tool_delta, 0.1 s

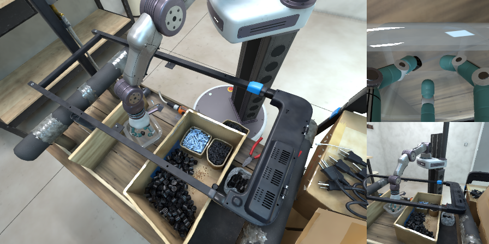R -227 617 310, -9 99 -8, 6 -8 -100, 29, tips 0 -21 123, 19 11 123, -18 10 123. Camera 659, -10 87 49, 99 11 0

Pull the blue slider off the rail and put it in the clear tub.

R499500474500500500499t500500500i500500500m499501500
